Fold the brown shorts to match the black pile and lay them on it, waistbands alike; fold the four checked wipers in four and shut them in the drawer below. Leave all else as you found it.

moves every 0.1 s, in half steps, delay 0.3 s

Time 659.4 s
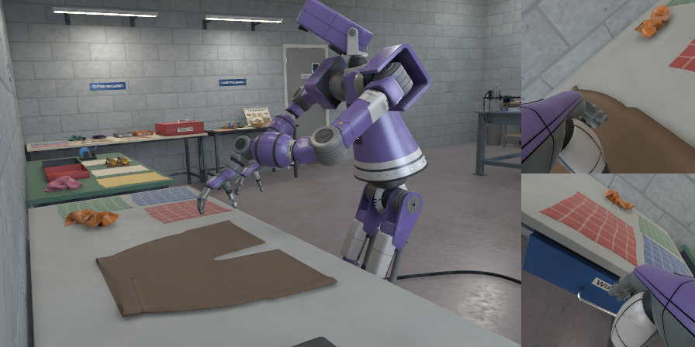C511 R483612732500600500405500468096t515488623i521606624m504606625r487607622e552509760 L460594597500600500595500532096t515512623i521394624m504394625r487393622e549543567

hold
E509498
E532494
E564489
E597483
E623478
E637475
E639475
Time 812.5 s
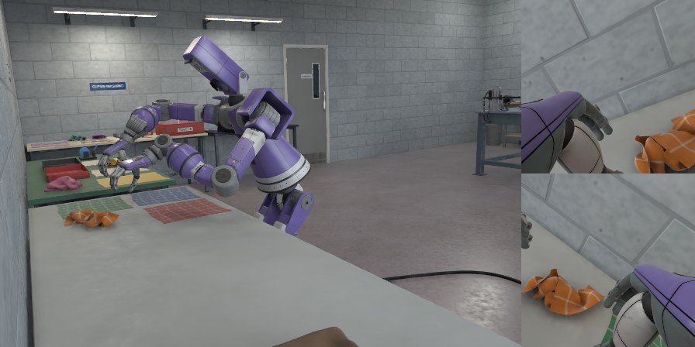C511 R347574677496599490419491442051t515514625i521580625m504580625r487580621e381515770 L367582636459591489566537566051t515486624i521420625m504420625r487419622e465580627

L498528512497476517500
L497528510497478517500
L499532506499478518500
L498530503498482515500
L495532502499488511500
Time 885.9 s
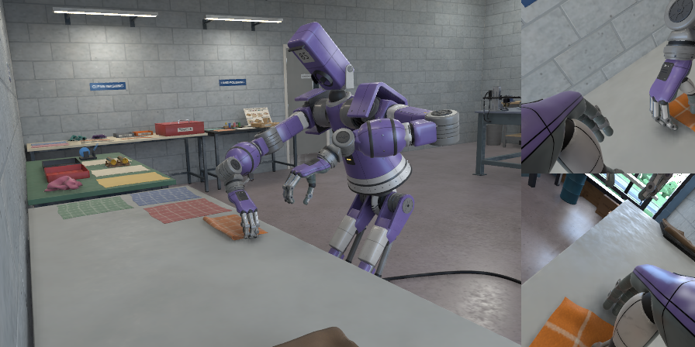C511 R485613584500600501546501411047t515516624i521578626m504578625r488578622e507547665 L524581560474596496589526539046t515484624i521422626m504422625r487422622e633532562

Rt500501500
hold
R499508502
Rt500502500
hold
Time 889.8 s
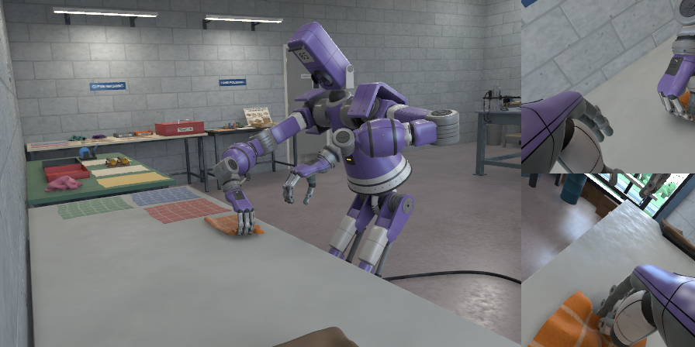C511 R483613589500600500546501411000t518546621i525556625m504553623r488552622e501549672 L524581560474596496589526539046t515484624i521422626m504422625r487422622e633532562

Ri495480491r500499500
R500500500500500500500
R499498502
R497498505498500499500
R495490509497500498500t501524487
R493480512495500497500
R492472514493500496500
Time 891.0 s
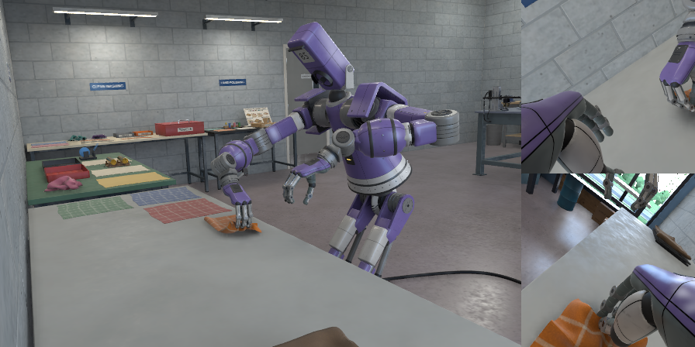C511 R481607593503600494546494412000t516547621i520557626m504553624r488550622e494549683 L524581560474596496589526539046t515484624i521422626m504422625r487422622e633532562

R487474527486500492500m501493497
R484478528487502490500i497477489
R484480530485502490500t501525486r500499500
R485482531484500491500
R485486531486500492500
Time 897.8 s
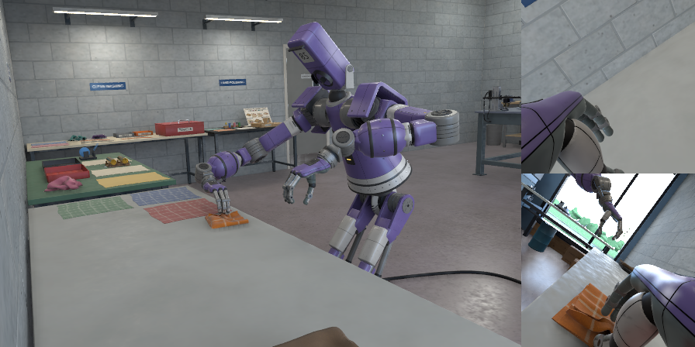C511 R461610643519590460539456419026t515526624i521567625m504567625r487568622e491564728 L524581560474596496589526539046t515484624i521422626m504422625r487422622e633532562

R492498523t500499500i500502500m500501500r500501500
R491496520502500501500m500501500r500501500
R488496521503500502500t500498500m500501500r500501500
R487496520i500501500m500501500
R489496517502500501500m500501500r500501500
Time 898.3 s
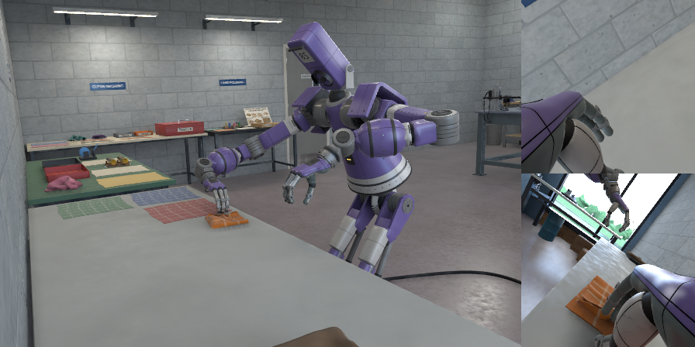C511 R459610649516593467540463416028t515525624i521569625m504569625r487569622e491561732 L524581560474596496589526539046t515484624i521422626m504422625r487422622e633532562

R490496513e494488506
R492496510502500501500
hold
hold
hold
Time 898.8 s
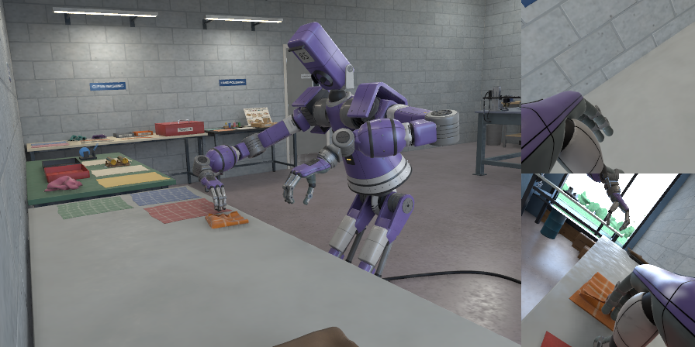C511 R456609654515594468540465415031t515524624i521570625m504570625r487570622e490559734 L524581560474596496589526539046t515484624i521422626m504422625r487422622e633532562

R501492498503500502500t500499500i500501500m500501500r500501500
R501484494508500502500t500498500i500502500m500502500r500502500
R501476489514502503500i500502500
R502470485518502505500t500497500i500503500m500503500r500503500
R503470483519502506500
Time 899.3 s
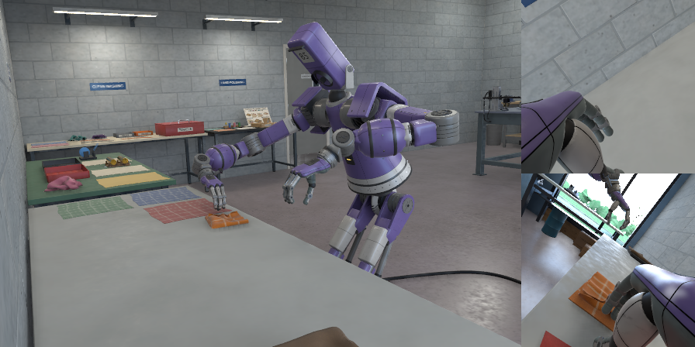C511 R456607653514595471541468414033t515523624i521571625m504571625r487571622e489558734 L524581560474596496589526539046t515484624i521422626m504422625r487422622e633532562

R503472481521502507500t500497501i500503500m500503500r500502500
R504480480521502507500r500502500
R504488477519502506500
R507496472519500506500
R509500468518500505500
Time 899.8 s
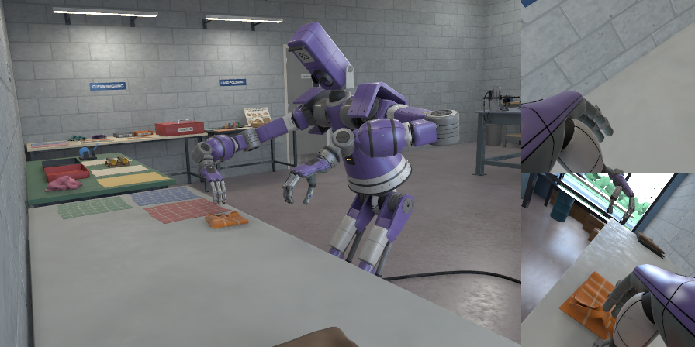C511 R456600649508599490540487409041t514519625i521575625m504575625r487575622e486551731 L524581560474596496589526539046t515484624i521422626m504422625r487422622e633532562

R510502462518500505500
R509504459518500505500
R512506458519500503500
R512510461520500504500
R509510466518500505500
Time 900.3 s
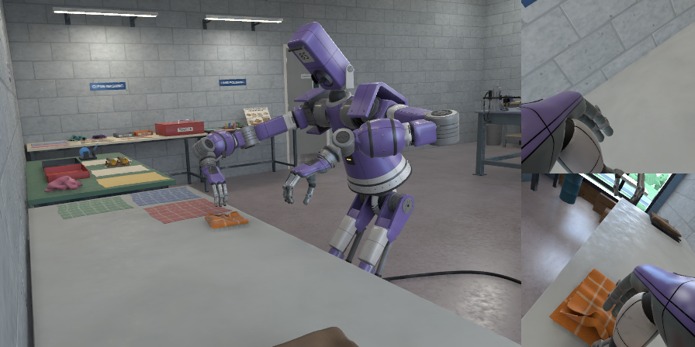C511 R458600641503600507540505409041t514519625i521575625m504575625r487576622e483547720 L524581560474596496589525539046t515484624i521422626m504422625r487422622e633532562

R508512473518500505500
R505514482513500505500
R502520492510500503500
R501526498e503502486
R500530500e504506493
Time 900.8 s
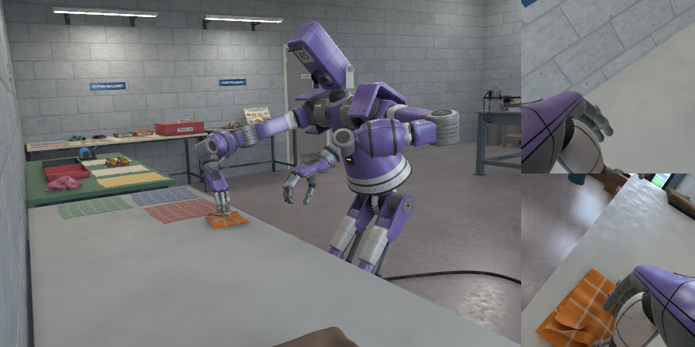C511 R460603633499597523539522411041t514519625i521575625m504575625r487576622e484545706 L524581560474596496589525539046t515484624i521422626m504422625r487422622e633532562

R496522507e501506503
R494512515
R488504525
R484504532
R484504532
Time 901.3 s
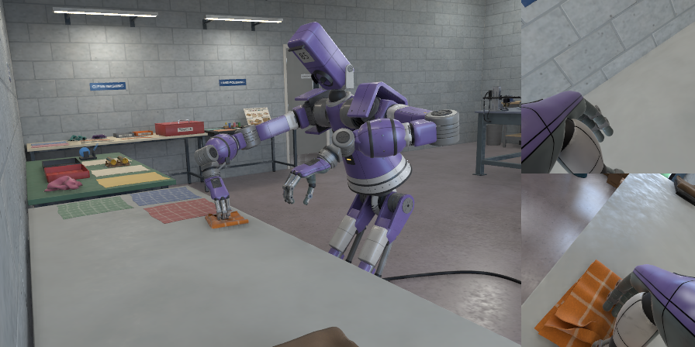C511 R460609635499597526539524411041t514519625i521575625m504575625r487576622e485547705 L524581560474596496589525539046t515484624i521422626m504422625r487422622e633532562

R486502529
R487502527
R489502524
R491502520
R495502513
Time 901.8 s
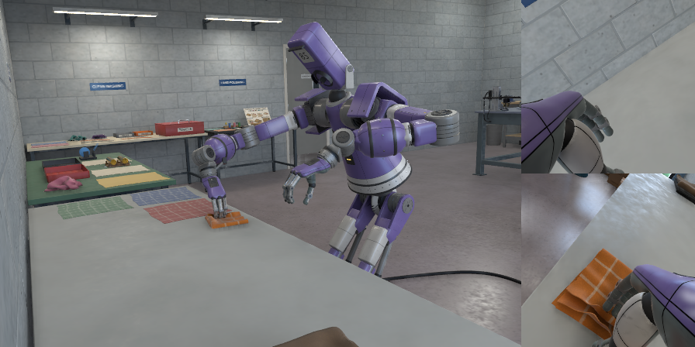C511 R456610643499597525539524411041t514519625i521575625m504575625r487576622e484547711 L524581560474596496589526539046t515484624i521422626m504422625r487422622e633532562

R496502507
hold
hold
hold
R499496502
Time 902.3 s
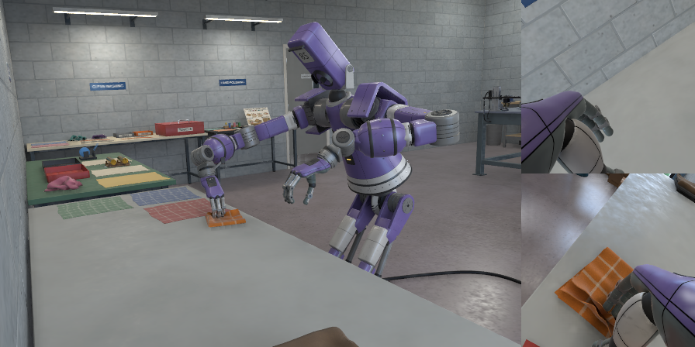C511 R454610646499597525539524411041t514519625i521575625m504575625r487576622e484547713 L524581560474596496589526539046t515484624i521422626m504422625r487422622e633532562

R498494503
R498490503
R497488505
R495492509
R494496510
R493498512
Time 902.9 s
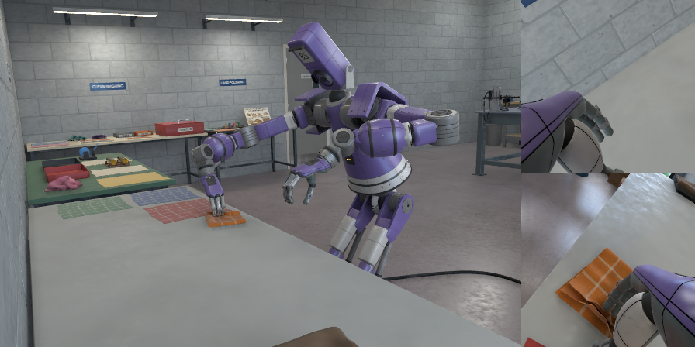C511 R454608647499597525539524411041t514519625i521575625m504575625r487576622e483547714 L524581560474596496589526539046t515484624i521422626m504422625r487422622e633532562

R494498515502500501500
R494500515
R496502511
R497506510
R498510508
